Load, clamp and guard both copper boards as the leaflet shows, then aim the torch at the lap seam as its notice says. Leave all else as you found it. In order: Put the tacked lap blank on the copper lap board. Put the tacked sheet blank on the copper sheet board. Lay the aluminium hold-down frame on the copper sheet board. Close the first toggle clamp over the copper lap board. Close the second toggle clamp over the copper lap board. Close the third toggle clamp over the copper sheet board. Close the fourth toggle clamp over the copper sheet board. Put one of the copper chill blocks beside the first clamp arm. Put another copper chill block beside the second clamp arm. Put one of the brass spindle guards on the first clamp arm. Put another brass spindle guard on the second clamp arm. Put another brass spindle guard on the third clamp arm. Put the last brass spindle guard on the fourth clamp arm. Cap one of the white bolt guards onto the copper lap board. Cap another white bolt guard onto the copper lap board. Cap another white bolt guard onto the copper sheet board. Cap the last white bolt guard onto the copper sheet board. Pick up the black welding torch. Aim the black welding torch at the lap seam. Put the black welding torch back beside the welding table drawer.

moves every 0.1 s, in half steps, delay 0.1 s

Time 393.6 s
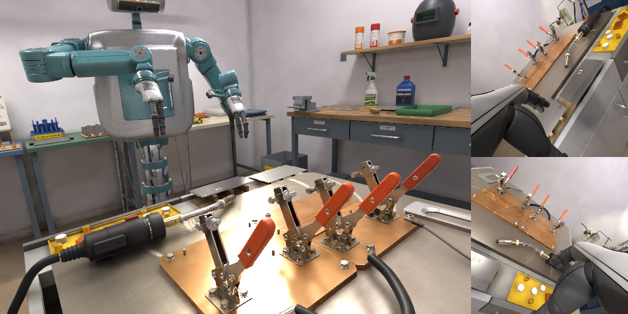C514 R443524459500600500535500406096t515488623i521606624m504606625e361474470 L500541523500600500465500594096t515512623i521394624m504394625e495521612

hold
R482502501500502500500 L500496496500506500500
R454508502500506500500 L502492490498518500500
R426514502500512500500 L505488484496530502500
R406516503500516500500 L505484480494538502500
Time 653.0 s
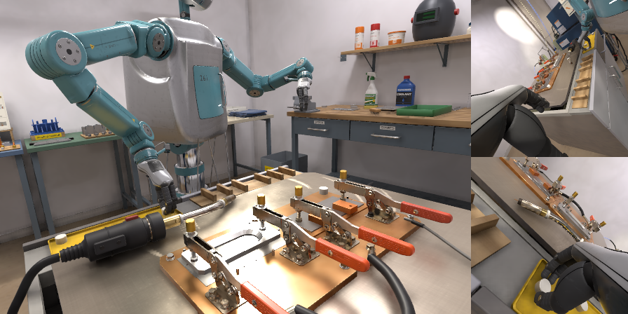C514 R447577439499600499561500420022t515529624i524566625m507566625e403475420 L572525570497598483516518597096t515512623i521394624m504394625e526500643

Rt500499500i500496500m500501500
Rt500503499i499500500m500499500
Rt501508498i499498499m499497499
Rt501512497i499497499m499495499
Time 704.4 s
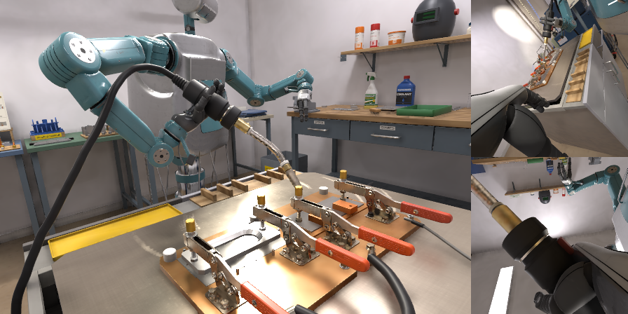C514 R488498437555427459540480589024t517527622i521567623m504567623e413479415 L572538570497598483516517597096t515512623i521394624m504394625e527513643

R513508487t496520495i499495499
R513510487
R513510487
R511508486
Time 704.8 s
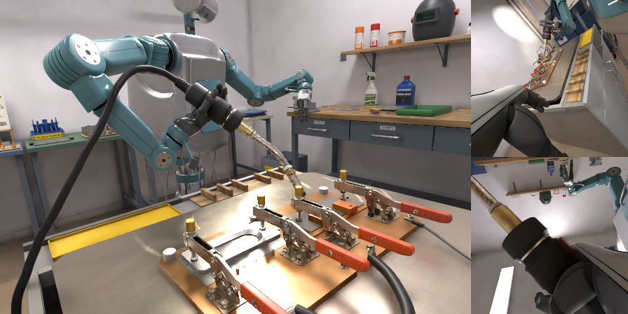C514 R490500435555427459540480589024t515527622i521566623m504567623e416480414 L572538570497598483516517597096t515512623i521394624m504394625e527513643

R511508486e508510500
R511508486e508510500
R508504492e500508502
hold
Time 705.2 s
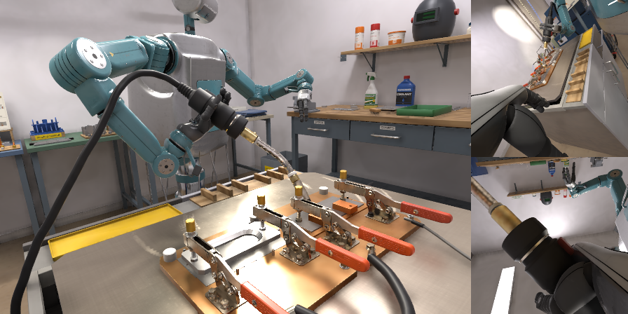C514 R492504432555427459540480589024t515527622i521566623m504567623e419482413 L572538570497598483516518597096t515512623i521394624m504394625e527513643

hold
hold
hold
hold
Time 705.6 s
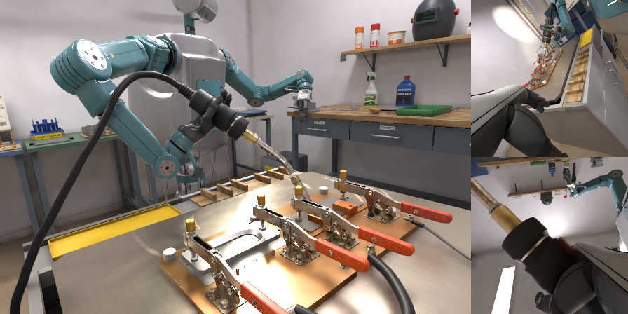C514 R492504431555427459540480589024t515527622i521566623m504567623e419483413 L572538570497598483516518597096t515512623i521394624m504394625e527513643

hold
hold
hold
hold
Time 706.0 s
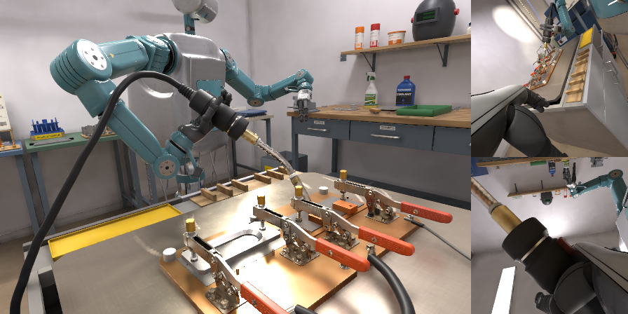C514 R492504431555427459540480589024t515527622i521566623m504567623e419483413 L572538570497598483516518597096t515512623i521394624m504394625e527513643

hold
hold
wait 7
R500494502
R500494504
